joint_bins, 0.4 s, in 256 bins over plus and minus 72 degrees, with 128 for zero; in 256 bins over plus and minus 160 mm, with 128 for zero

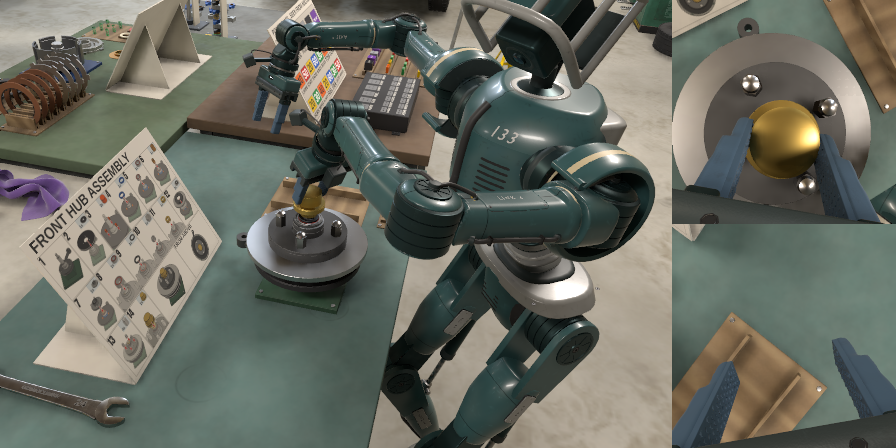R joints 79 97 -75 106 -83 75 -11, 396 -484 198, 31 12 -94, 34 -94 -1, 72. L joints 99 9 -91 102 -90 66 24, 389 -125 220, 13 -39 -91, -95 -33 0, 47. Torso joints 407. Base. Camera 679 826 845, -28 -77 -57, -95 30 6

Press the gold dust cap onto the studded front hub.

128 128 128 128 128 128 128 166 124 128 124 129 122 124 129 81 128 128 128 128
